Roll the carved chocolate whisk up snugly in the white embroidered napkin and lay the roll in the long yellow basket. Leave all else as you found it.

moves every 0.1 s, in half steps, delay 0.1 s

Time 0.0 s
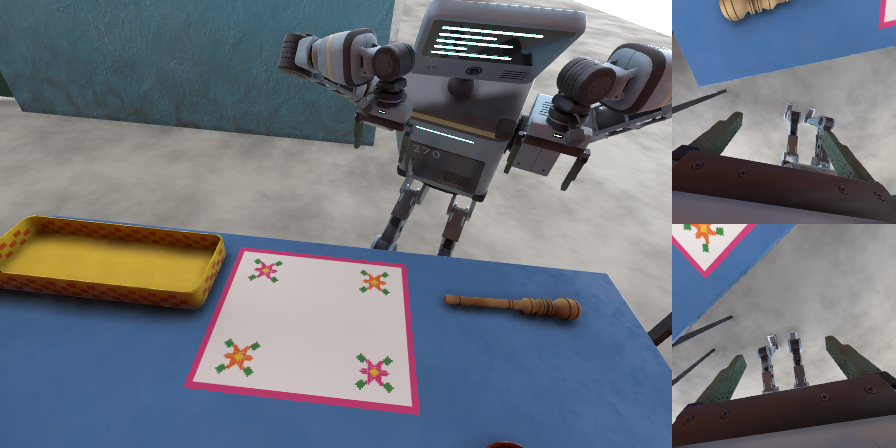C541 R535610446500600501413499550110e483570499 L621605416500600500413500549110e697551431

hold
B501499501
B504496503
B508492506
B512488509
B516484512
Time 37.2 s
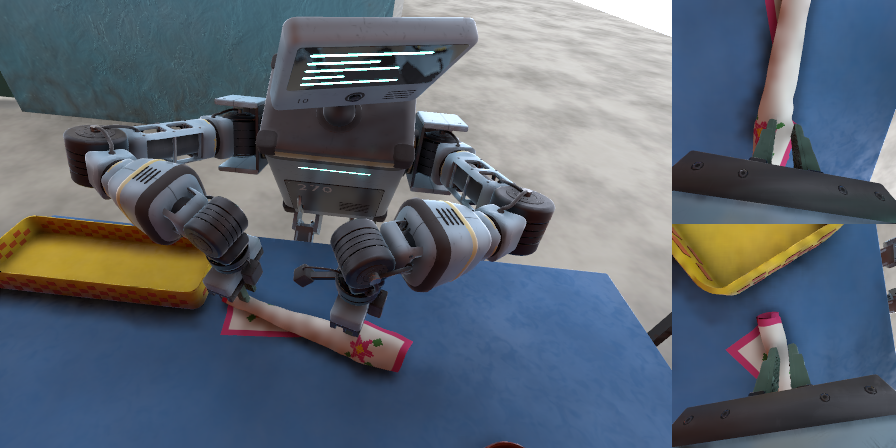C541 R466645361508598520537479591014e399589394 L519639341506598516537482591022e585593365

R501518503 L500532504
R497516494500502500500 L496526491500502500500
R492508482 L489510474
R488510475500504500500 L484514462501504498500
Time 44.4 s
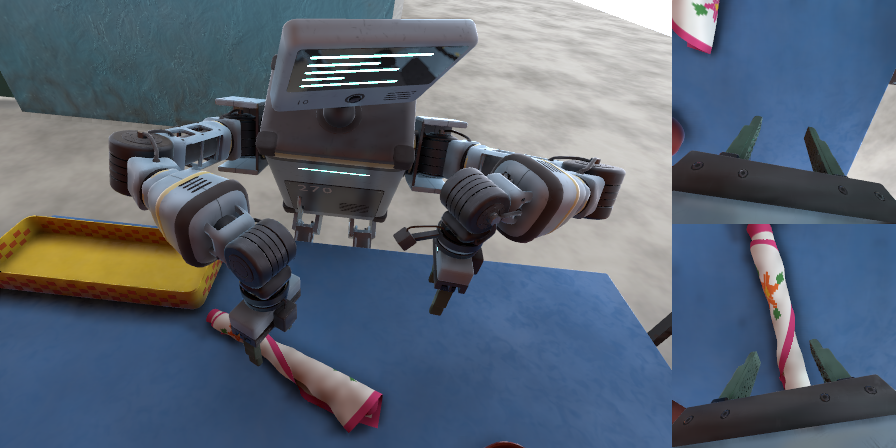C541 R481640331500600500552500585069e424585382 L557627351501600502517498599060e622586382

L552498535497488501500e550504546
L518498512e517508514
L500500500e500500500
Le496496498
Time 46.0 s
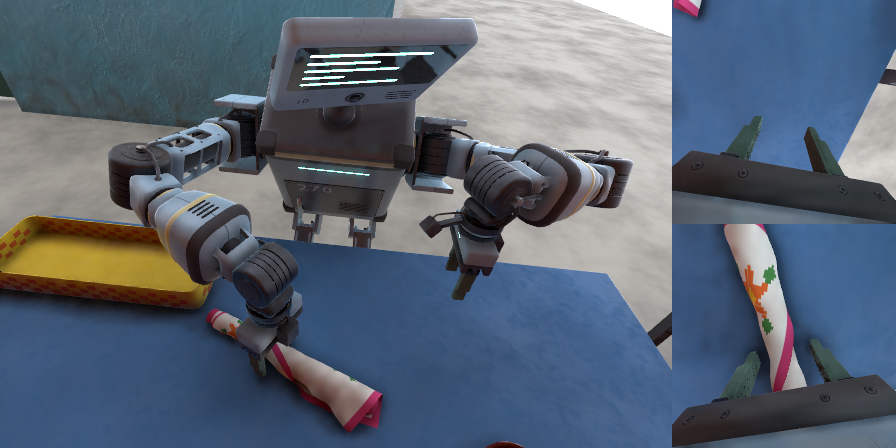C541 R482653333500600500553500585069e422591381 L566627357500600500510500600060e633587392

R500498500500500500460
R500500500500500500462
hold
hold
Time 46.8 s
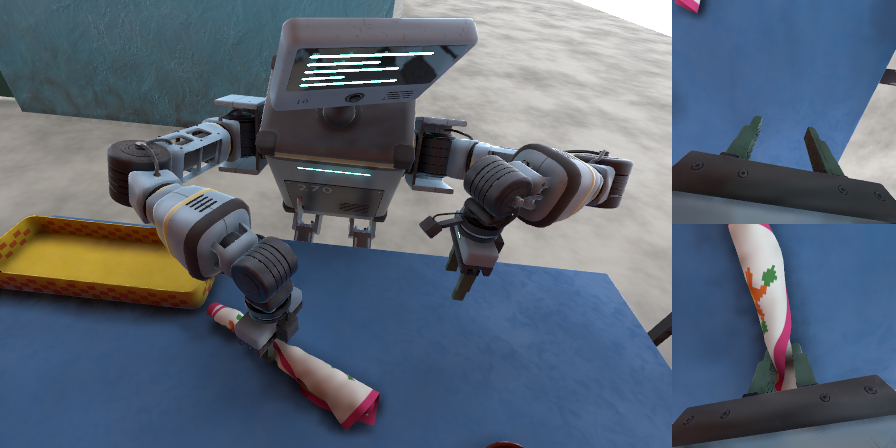C541 R482647333500600500553500585022e422589382 L566627357500600500510500600060e633587392

R469406515500496500500e479454523
R442438528500492500500e451466532
R415474538500488500500e422484542
R404496543502488501500
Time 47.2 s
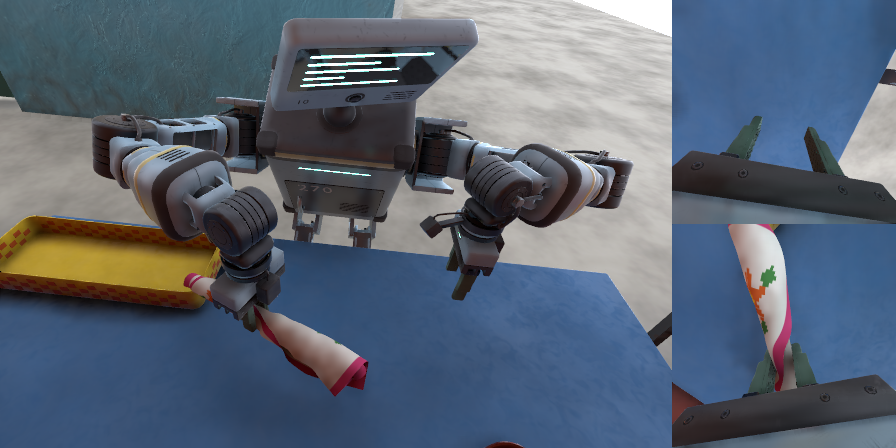C541 R470630339500600499548500588022e412580389 L566627357500600500510500600060e633587392

R403502545502488501500
R403504545500486500500
R403502545500486500500
R403500545500488500500
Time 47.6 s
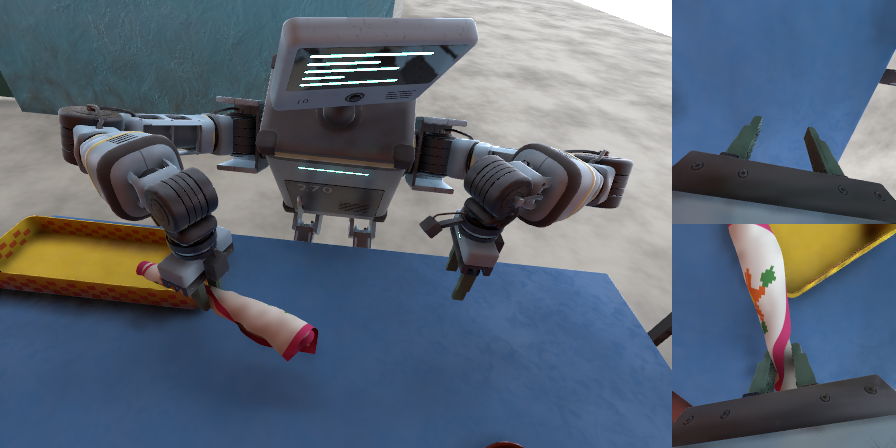C541 R451631347500600500540500591022e397582398 L566627357500600500510500600060e633587392

R404500546500488500500e434512571
R404502546501488503500
R403502545501488503500
R401502544500488500500
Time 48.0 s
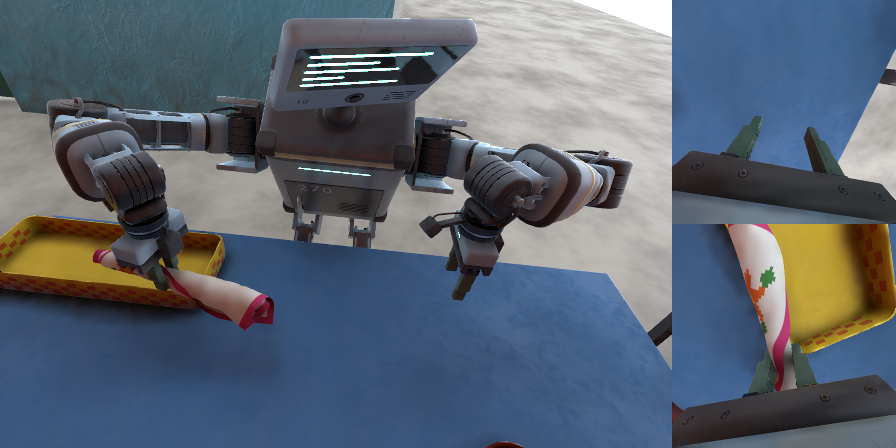C541 R430631357500600500532500595022e382586414 L566627357500600500510500600060e633587392

R403500545500486500500
R403500545500486500500e463522576
R403502545500488500500
R403502545501488503500
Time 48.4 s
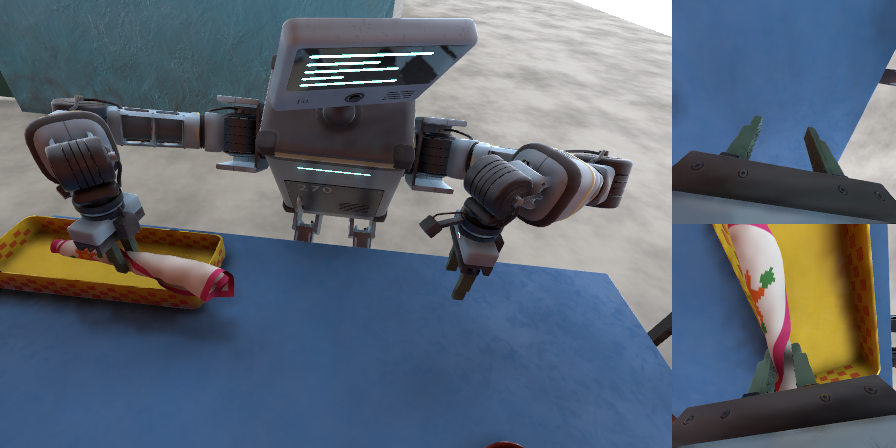C541 R405632368501600500521500598022e369593435 L566627357500600500510500600060e633587392

R403502545501488503500
R403500545500488500500
R405502544500488500500
R436502529502490501500
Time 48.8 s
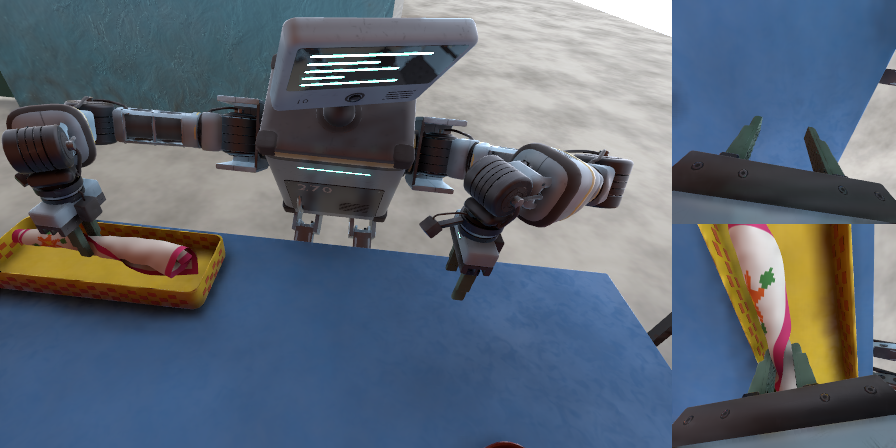C541 R386632377501600500513500599022e366599446 L566627357500600500510500600060e633587392

R476500510
R500498500499500502500
hold
hold
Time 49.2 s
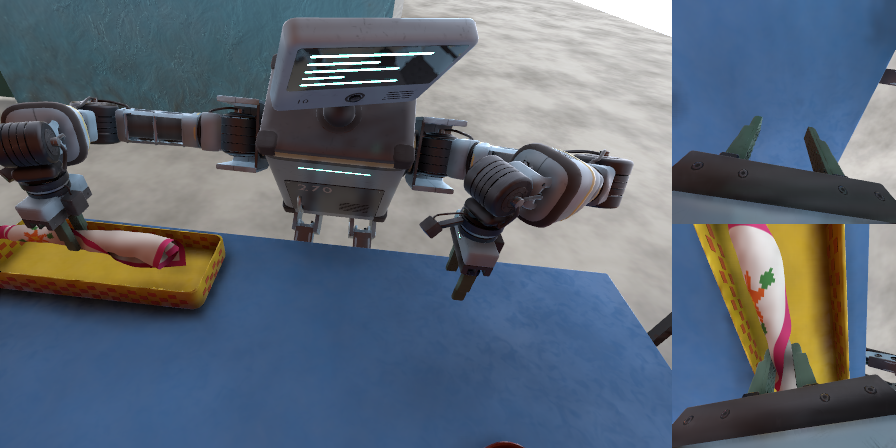C541 R381632380500600500510500600022e365601451 L566627357500600500510500600060e633587392

hold
hold
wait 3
R504540502
R507576504
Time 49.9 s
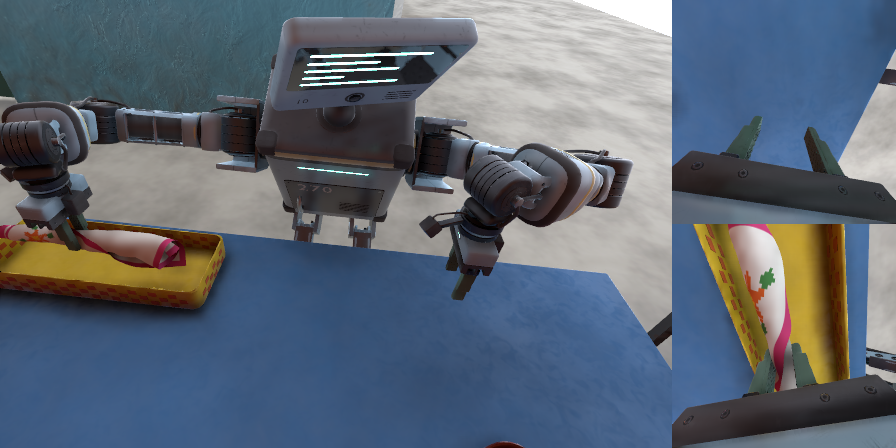C541 R381632380500600500510500600022e365601451 L566627357500600500510500600060e633587392

R506576510
R504556514
R504542514
R501528510
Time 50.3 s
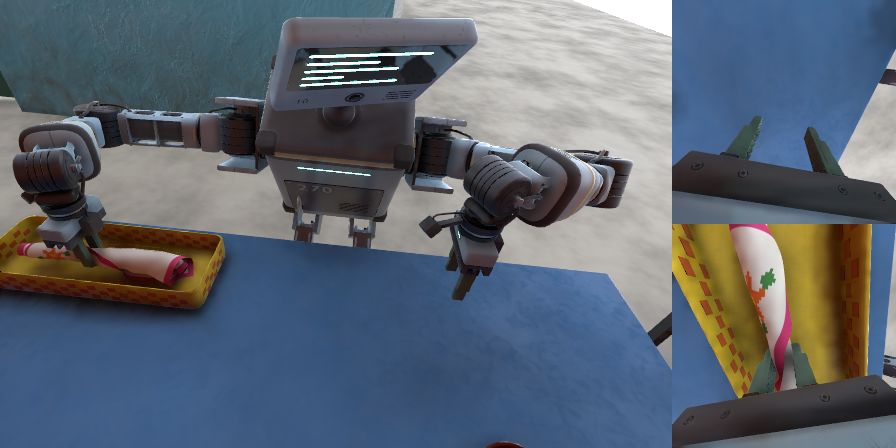C541 R382647382500600500510500599022e365605456 L566627357500600500510500600060e633587392

R501514507501498498500
R501504503
R500500500500500500500
hold
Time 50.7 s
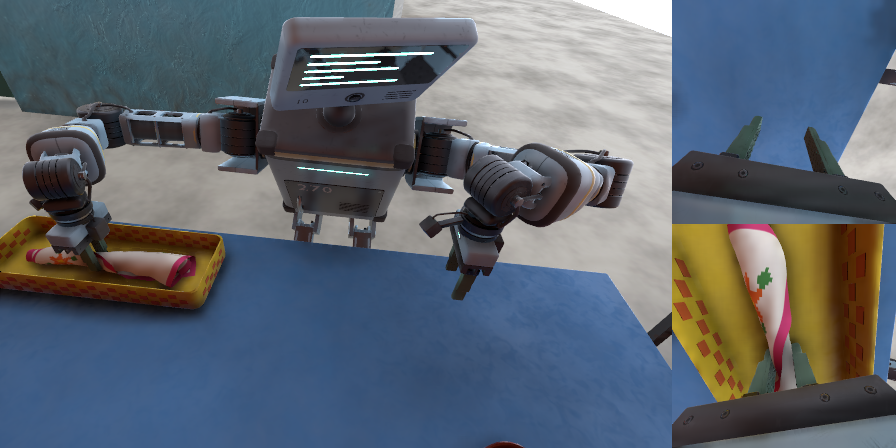C541 R382651383500600500509500600022e365606458 L566627357500600500510500600060e633587392

R500500500
R500500500500500500533
hold
hold
hold
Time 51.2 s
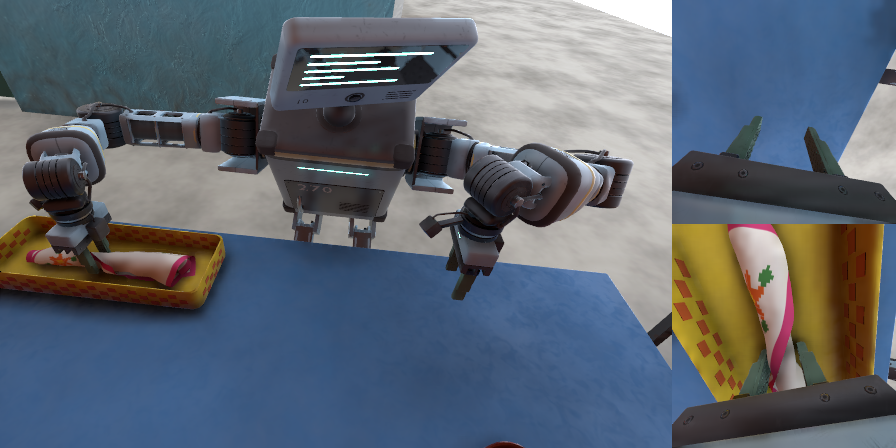C541 R382651383500600500509500600044e365606458 L566627357500600500510500600060e633587392

hold
hold
R500496500
R500468500
R500434500
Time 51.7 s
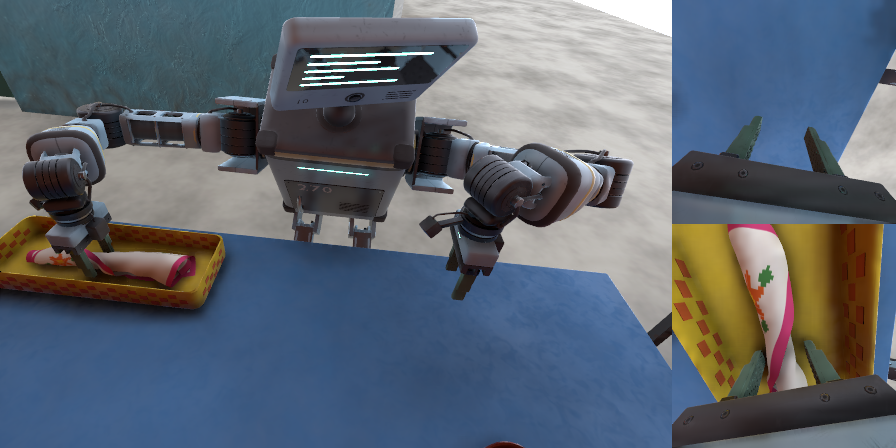C541 R382651383500600500509500600055e365606458 L566627357500600500510500600060e633587392

R504416505
R511416513
R523426524
R532436533
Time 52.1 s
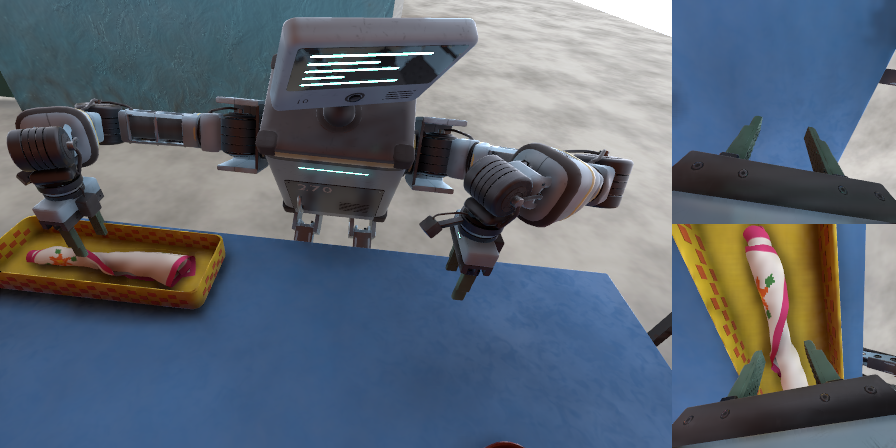C541 R383634384501600500509500600055e365604455 L566627357500600500510500600060e633587392

R532454533
R526470528
R522478523
R523480521e503492504
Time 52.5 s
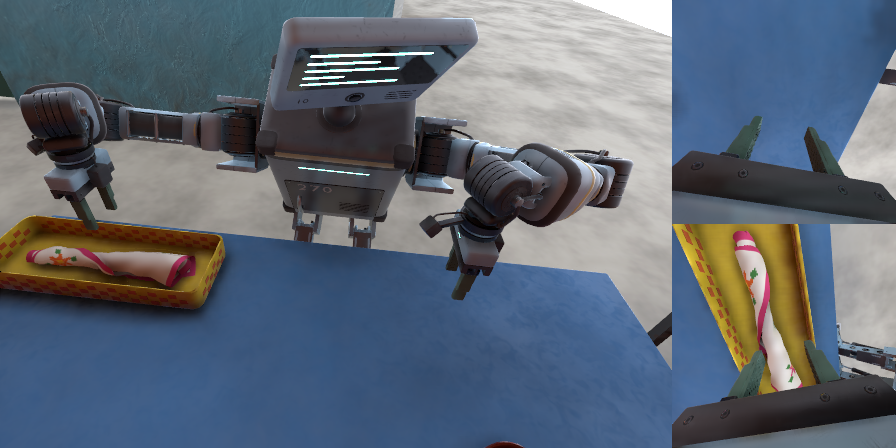C541 R390623392500600500509500600055e365602456 L566627357500600500510500600060e633587392

R519486515e502486505 Le499498502
R510494507
R502498501500500500500
hold
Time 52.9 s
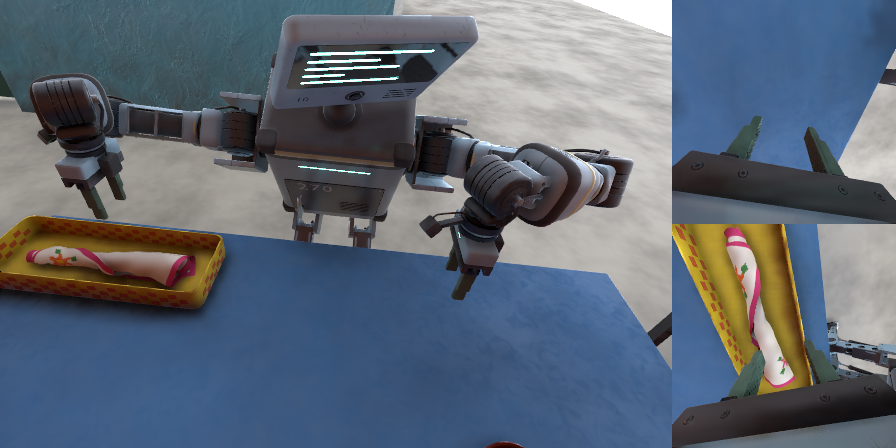C541 R394620394500600500509500600055e365600457 L566627357500600500510500600060e633587392

hold
hold
hold
hold
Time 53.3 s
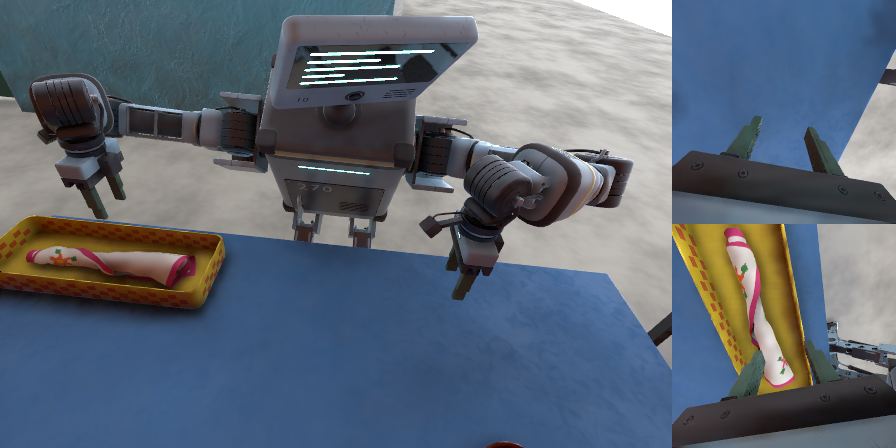C541 R393620394500600500509500600055e365600457 L566627357500600500510500600060e633587392

hold
hold
hold
hold
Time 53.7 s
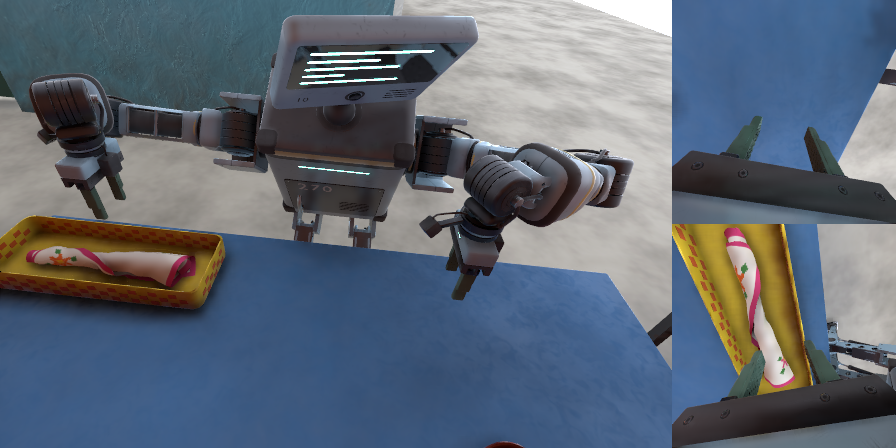C541 R393620394500600500509500600055e365600457 L566627357500600500510500600060e633587392

done
